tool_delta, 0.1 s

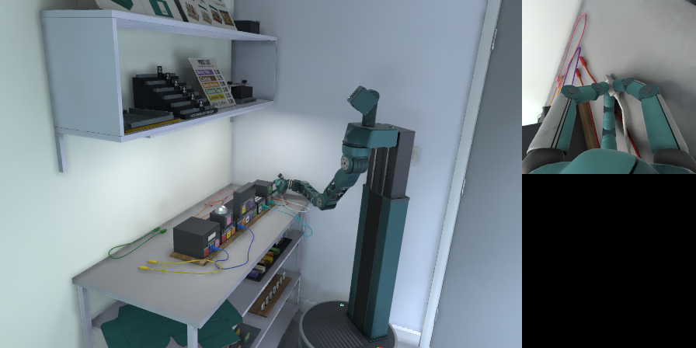R 58 811 2196, -82 55 16, 54 83 -11, 8, tips 0 -8 150, 13 8 153, -11 6 152. Base. Camera 1671, 1 30 95, 100 -4 0

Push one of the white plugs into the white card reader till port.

R500501500500500500492t500500500i492495496m508496496 B500500500
